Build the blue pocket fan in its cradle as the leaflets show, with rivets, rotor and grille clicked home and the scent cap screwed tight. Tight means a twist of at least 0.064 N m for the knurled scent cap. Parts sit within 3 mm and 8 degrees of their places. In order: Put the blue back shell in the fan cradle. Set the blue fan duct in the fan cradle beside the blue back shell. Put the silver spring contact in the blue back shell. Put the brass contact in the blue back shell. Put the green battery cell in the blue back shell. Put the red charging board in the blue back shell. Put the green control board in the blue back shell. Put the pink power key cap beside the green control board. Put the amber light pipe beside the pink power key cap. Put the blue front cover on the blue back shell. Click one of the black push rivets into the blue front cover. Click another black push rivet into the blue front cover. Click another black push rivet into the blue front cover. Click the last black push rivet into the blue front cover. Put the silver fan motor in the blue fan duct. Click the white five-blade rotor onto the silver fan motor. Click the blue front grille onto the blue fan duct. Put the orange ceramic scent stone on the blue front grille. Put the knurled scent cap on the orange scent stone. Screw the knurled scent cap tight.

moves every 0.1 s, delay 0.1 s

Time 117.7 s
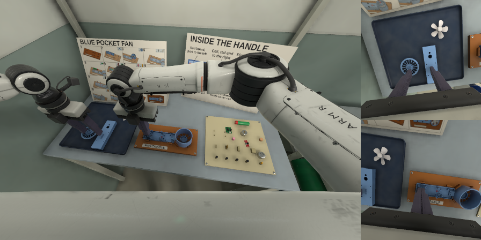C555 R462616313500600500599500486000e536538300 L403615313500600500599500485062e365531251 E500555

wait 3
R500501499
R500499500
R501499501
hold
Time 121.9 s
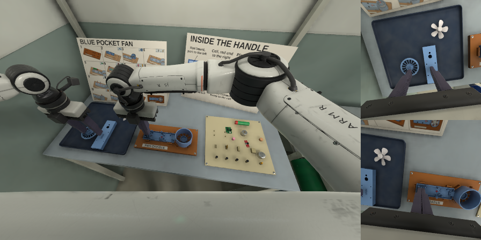C555 R463615313500600500599500486000e536538300 L403615313500600500599500485062e365531251 E500555

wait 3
R500501500
hold
R501503499
R500504499
R500503500
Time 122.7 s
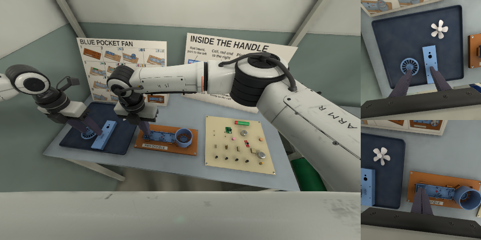C555 R463616313500600500599500486000e536538300 L403615313500600500599500485062e365531251 E500555

hold
hold
R500502500
R500503500
R500503500
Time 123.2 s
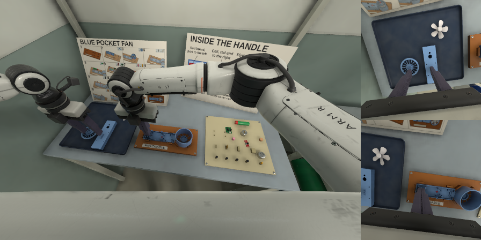C555 R463617313500600500599500486000e536539300 L403615313500600500599500485062e365531251 E500555

R500503500
R500503500
R500504500
hold
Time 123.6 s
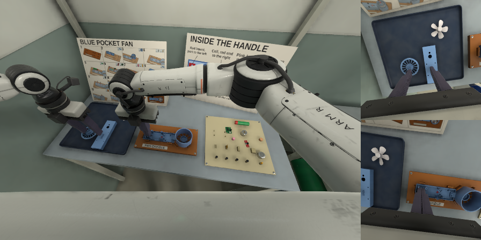C555 R463618313500600501599500486000e536539300 L403615313500600500599500485062e365531251 E500555

hold
R500503500499500500510
R500503500499500500508
hold
hold
